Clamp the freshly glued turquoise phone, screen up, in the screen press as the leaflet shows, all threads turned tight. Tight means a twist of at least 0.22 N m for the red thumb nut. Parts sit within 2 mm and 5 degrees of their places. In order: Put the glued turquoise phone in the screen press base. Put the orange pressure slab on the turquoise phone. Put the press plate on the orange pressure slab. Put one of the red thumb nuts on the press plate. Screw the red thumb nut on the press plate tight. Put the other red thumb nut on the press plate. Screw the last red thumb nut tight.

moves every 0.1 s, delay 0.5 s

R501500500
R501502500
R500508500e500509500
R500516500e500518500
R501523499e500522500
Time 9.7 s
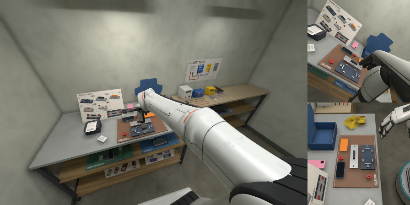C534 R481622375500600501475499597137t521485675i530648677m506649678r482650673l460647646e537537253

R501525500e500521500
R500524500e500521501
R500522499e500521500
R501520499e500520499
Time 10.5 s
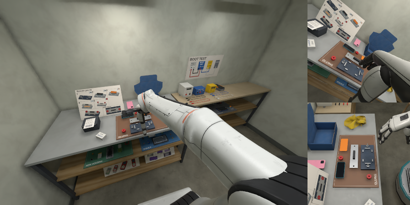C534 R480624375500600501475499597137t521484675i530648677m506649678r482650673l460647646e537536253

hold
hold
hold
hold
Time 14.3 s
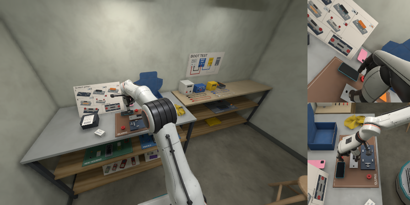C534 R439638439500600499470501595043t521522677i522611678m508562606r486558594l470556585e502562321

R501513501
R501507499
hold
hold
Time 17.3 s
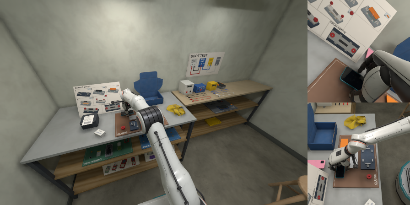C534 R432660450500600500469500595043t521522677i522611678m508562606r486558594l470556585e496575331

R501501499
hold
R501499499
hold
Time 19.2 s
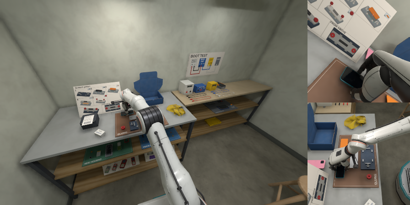C534 R432659449500600500469500595033t521529677i521605679m509561606r486558594l470556585e496575330

Rm501500496r500501496
Rm500500496r500501496l500501497
Rm500500496r500501496l500501497
R501498500m500500496r500501496l500501497
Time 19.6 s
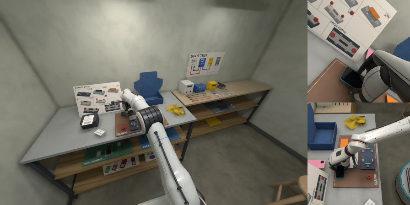C534 R432660449500600500469500595031t521530676i521604678m509561600r486557589l470556580e496575330

R501494500m500501497r499501496l500501497
R502487499
R503475498m500502498r499502498l500501498
R507467494
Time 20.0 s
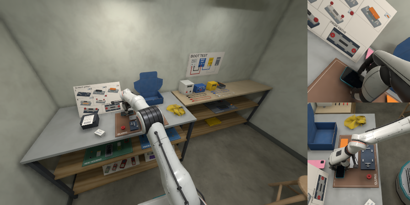C534 R432660449500600500469500595031t521530676i521604678m509561595r486558585l470557576e496575330

R520471483
R533481471
R540490464
R541495463
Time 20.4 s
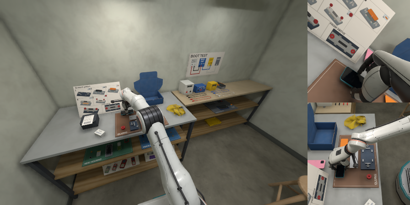C534 R432655449500600500469500595032t521530676i521604678m509562591r486559580l469559573e497573329

R542499462
R542499463
R543500462
R541501464
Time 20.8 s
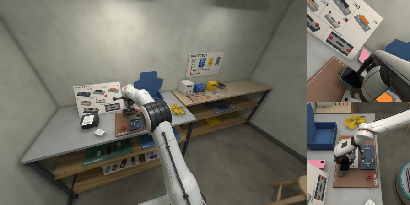C534 R444646439499600501469499595032t521530676i521604678m509563590r485560580l469559572e505558318

R533508470
R523515478
R513516488
R505512496
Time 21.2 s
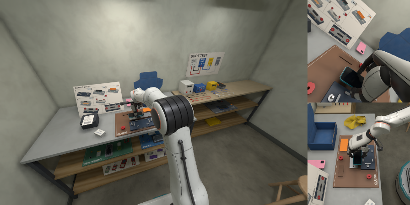C534 R462646423499600502469498595032t521530676i521604678m509563590r485560580l469559572e516546303

R501506500
R501503499
hold
hold
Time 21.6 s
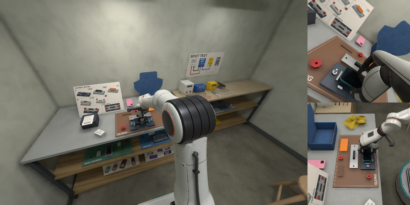C534 R473651414499600501469499595033t521530676i521604678m509563590r485560580l469559572e520542296

hold
R500499500500499500500t500513498m500501499r500501499
R499500500
R499501500
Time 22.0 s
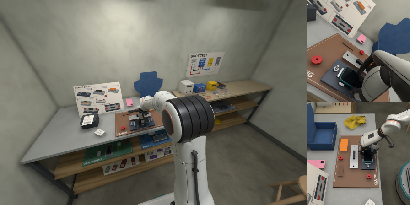C534 R473653413500600500469500595033t521530676i521604678m509563590r485560580l469559572e520542297

R500501499
R501500499
R501500499
R501500499
R501500499
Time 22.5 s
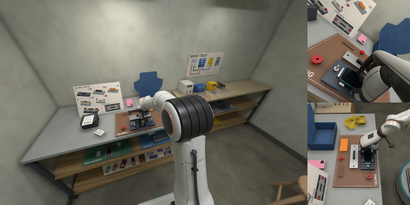C534 R473654413500600500468500595033t521530677i521603678m509564589r486561579l469559572e520542297

R500500499
R501500499
R501500499
R501500500
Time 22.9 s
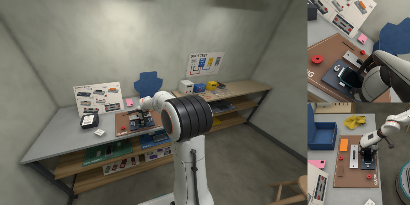C534 R473655413500600500468500595033t521530677i521603678m509564589r486561579l469559572e520543298

R501500500
R502500500
R502500499
hold
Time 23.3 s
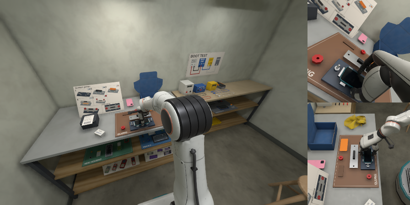C534 R473655413500600500469500595033t521530677i521603678m509564589r486561579l469559572e519543298

R501500499
R500501499
R500501499
hold
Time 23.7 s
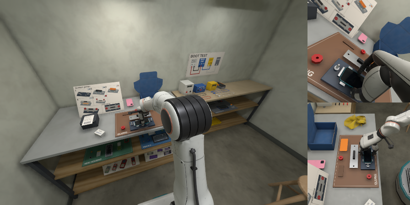C534 R473656414500600500468500595033t521529677i521603678m509564589r486561579l469559572e519543298

hold
hold
R500498499
hold
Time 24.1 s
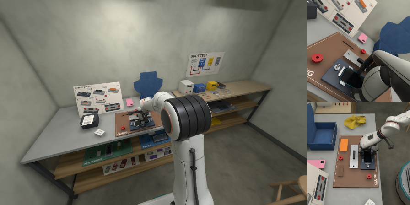C534 R473657414500600500469500595033t521529677i521603678m509564589r486561579l469559572e519543299

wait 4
R501499499
hold
hold
R500499499
R499499499
hold
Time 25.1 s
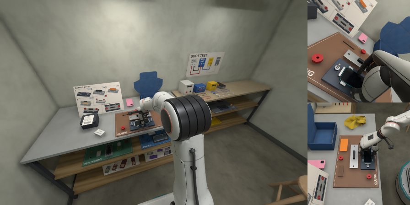C534 R473656414500600500469500595033t521529677i521603678m509564589r486561579l469559572e519543298

R500499499
R500500499
R501500499
hold
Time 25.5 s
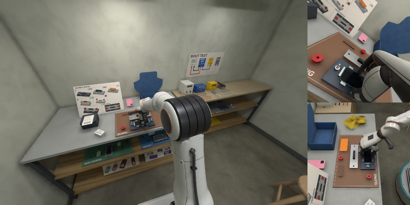C534 R473657413500600500469500595033t521529677i521603678m509564589r486561579l469559572e519543299

hold
R501500499t500507499i501493499
Rt499500500i500499500
Rt500499500i500501500
Rt500499500i500502500
Rt500499500i500503500
Rt500498500i500504500
Rt500494500i500508500m500498506r500498505l501498505
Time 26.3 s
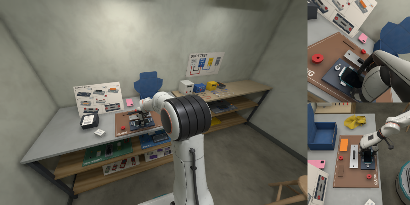C534 R473657414500600500469500595034t521529677i521603678m509564589r486561579l469559572e519543299

Ri500509500m500497510l500498504
Ri500509500m500497511r500496506l501498508
Rt501499500m500500509r500498507l501499504
R501497500m500501506r500499506
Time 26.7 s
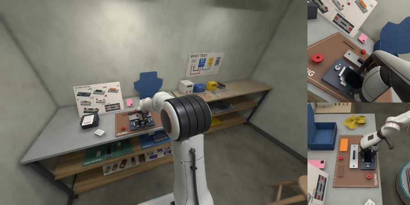C534 R473657413500600500469500595036t521527677i521604678m509564589r486561579l469559572e519543299

R501492500r500501505l500500502
R501484504i500498501r500500503
R503475511i500497500m500500501r500500503l500500502
R507475523i500497500l501500502
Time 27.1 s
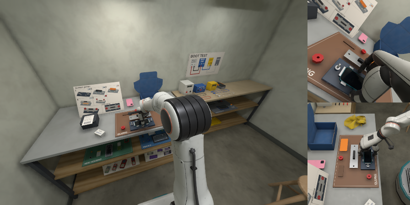C534 R473657413500600500468500595044t521522677i521612678m509561600r486557586l469557579e519543299

R512483538i500498500l501500502
R515494548500501500500
R515498551l500499501
R514499550
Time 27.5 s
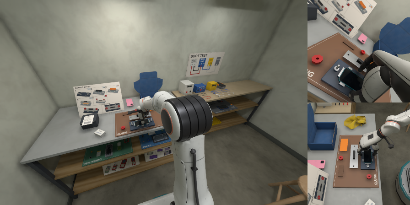C534 R473652415500600500469500595045t522521677i521614678m509562605r486557592l469556582e520543298

R515499550
R515500550l501500501
R515502550
R512509543
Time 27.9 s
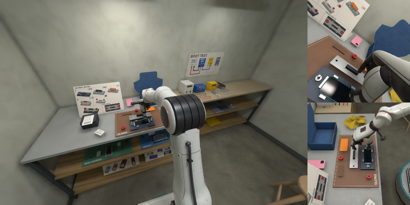C534 R478647432500600499469501595044t522521677i521611678m509562605r486557594l470556584e519549311

R509518531
R505521517
R503517507
R501509501
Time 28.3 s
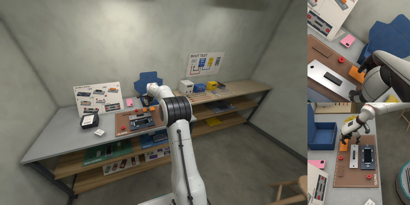C534 R483647452500600499469501595044t522521677i521611678m509562605r486557594l469555584e519559324

R500503498
R500500499
hold
hold
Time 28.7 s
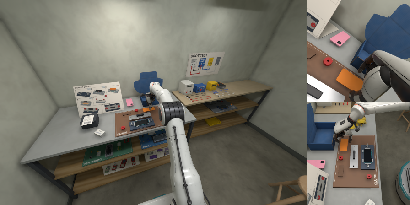C534 R487654466500600499469501595044t522521677i521611678m509562605r486557594l470555585e519572336

hold
hold
R499499499
hold
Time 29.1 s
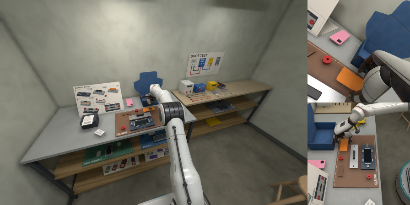C534 R487656466500600500469500595044t522521677i521611678m509562605r486557594l470555585e519572336

hold
hold
R501500499
R501502498
R501504499500499500500
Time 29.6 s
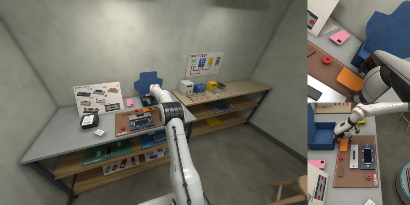C534 R487656466500600500469500595044t522521677i521611678m509562605r486557594l470555585e519572336

R500504499
R500503499
R500503499
R500503499
R501504499
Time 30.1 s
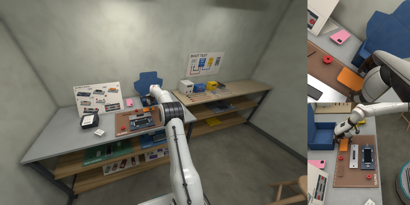C534 R487657466500600500469500595044t522521677i521611678m509562605r486557594l470555585e519572336

R501503499
R500502499
hold
R500501499
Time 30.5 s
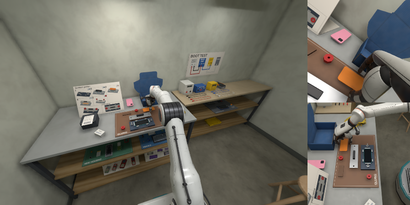C534 R487659466500600500468500595044t522521677i521611678m509562605r486557594l470555585e519573337

hold
R501502499
R501499499
hold
hold
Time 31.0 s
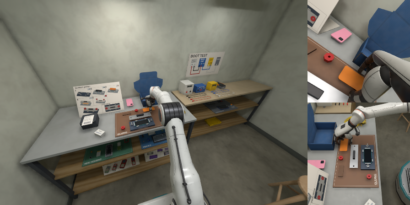C534 R487661466500600500468500595044t522521677i521611678m509562605r486557594l470555585e519573337

Rt499500500
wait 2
Rt500505500
Rt500511500
Rt500513500
Rt500512500
Rt500511500
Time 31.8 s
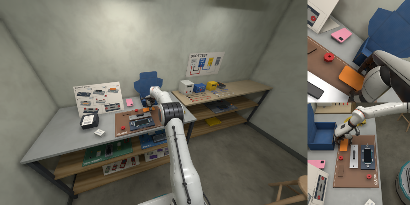C534 R487661466500600500468500595044t521522677i521612678m509562605r486557594l470555585e519573337

Rt500500499i500496499m500500499r500500499l500500499
R500500500t500502498i500492499m500500496r500500496l500500496
Rt500504498i501490499m500499495l501500496
Rt500502500i501494500m500500495r500500496l501501496
Rt501502500i501494500m500500495r500500496l501501496
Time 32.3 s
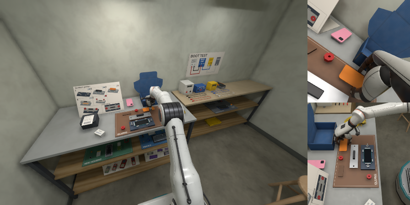C534 R487661466500600500468500595033t521533677i521612678m509562605r486557594l470555585e519573337

Rt501504499i501493499m500500496r500500496
Rt501506499i501491499m500500496r500501496l500501497
Rt500506499i501490499m500500496r500501496l500501497
R500497498t500506499m500500496r500501496l500501497
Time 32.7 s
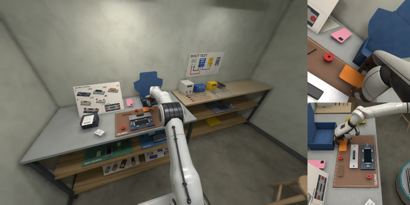C534 R487661466500600500468500595031t521534676i521610678m509562601r486557591l470556581e519573337

R500493498m500501496l500501497
R500484498r499501498
R500473497t500507499m500502498r499502498l500501498
R498469488
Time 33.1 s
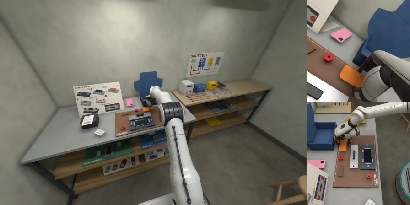C534 R487661466500600501468499595030t522535676i521610678m509562595r486557585l470557577e519573337

R493474470
R489484455i501493499m500500499r500502499
R488492449
R487498447
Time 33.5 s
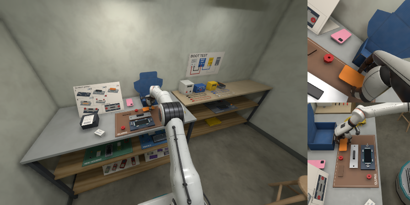C534 R487658466500600500468500595031t522534676i522608678m509563591r486558582l469558573e519572336

R487500446
R487499446
R488499447
R488503451
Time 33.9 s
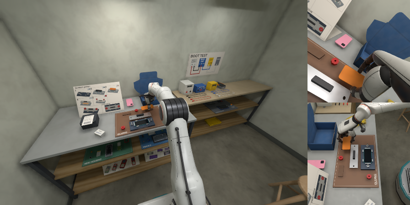C534 R484647454500600501469499595032t521533676i522608678m509564589r486560580l469559572e519560325

R491511461498500500500
R494517474
R497516487
R500511496499500500500t501508498i500493499
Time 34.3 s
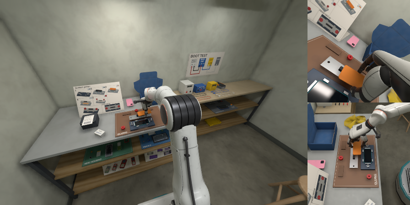C534 R478647432500600502469498595031t521533676i522608678m509564589r486561580l469559572e520547307

R501505499
R501501499
hold
hold
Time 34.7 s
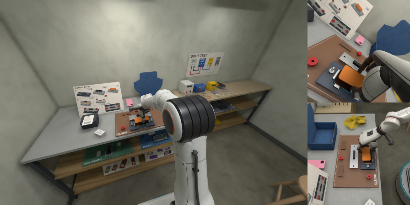C534 R474652414500600501469499595031t521533676i522608678m509564589r486561580l469559572e520542297

R501499499
R502500497500501501500
R503501496
R503501497499501501500
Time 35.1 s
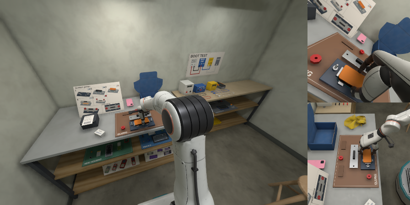C534 R474655414500600500469500595031t522534676i521608678m509564589r486561580l469559572e520543298

R502502498
R501502499500500500500
R500502499
R500501499
R501500499
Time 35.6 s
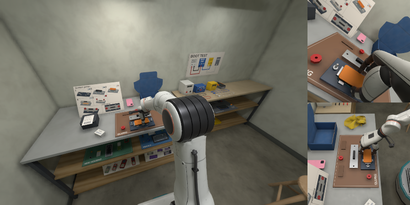C534 R474655413499600500470499595031t522534676i521608678m509564589r486561580l469559572e520542297

R501500499
hold
R500499499
R499499499
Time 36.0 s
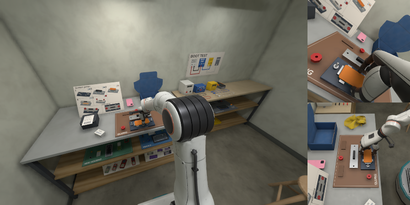C534 R475656413499600500470500595031t522534676i521608678m509564589r486561580l469559572e520543298

hold
R501500499
hold
R501500499
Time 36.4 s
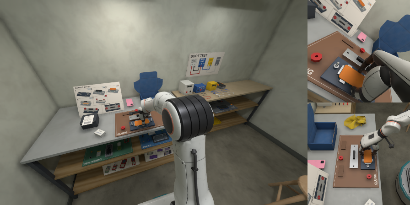C534 R475657413499600500470500595031t522534676i521608678m509564589r486561580l469559572e520543298

hold
hold
Rt501505500i501495500
Rt500502500i500498500
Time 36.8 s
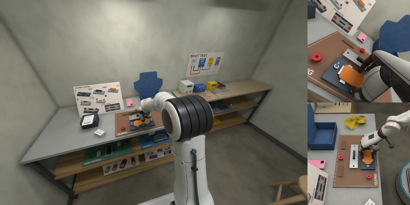C534 R474657413499600500470500595031t522534676i521608678m509564589r486561580l469559572e520543298

Rt500499500i500501500
Ri500502500
Rt500498500i500503500
Rt500498500i500503500
Rt500496500i500505500
Rt500497500i500506500
hold
Ri500505500
hold
R501497500
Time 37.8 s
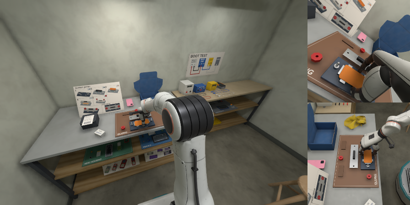C534 R474657413499600500470500595035t521530676i521610677m509564589r486561580l469559572e520543298

R500493500r501500500l499500500
R500486501t500497500i500499501m500499504r501499502l500499502
R499481504t500503501i500496501m499498517r500496514l501496513
R497479512t500509500i500491500l502497512
R494482521t500512500i500488500m500500510
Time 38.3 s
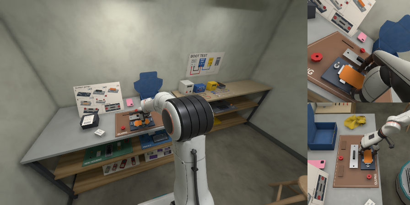C534 R474657413499600500470500595040t522528676i522614677m509564589r486561580l469559572e520543298

R491489529t500504500i500488500
R490494535t500503500i500488500
R490499534501499499500t500503500i500494500
R491501531i500494500
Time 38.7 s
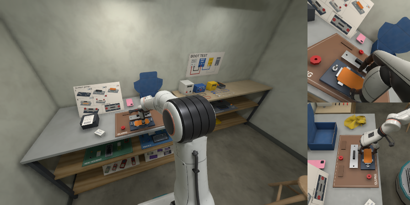C534 R474652414499600500470500595040t522527677i521615678m509562596r487558585l469557577e520542297

R492504523t500501499i500497499
R495507516t500505499i500493499m500500497r500501498l500500498
R498507508t499500500i500499500m500501500r499500500l501500500
R500505502t500503500i500496500m500500499r500500499l500500499
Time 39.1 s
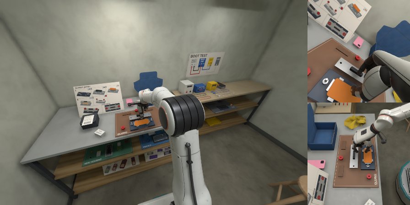C534 R470647426499600499470501595023t522537677i522600678m509561605r486557593l470556584e518546305

Rt500497500i499501500m500500502r500500501l500500501
R501500499t500498500r500500501
hold
hold
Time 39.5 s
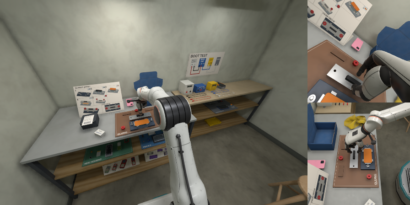C534 R467649437500600499469501595016t522540676i522593678m509562605r486557593l470556584e514552314

R501505499
R501510499
R501512499
R500510499
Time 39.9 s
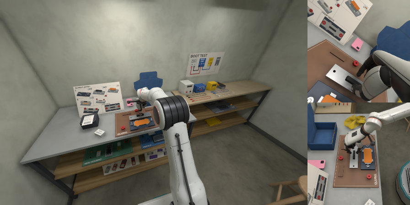C534 R467650437500600500469500595016t521540676i521593678m509562606r486557593l469556584e514553315

R500505499
hold
R501499499
Rt500501500i500498500
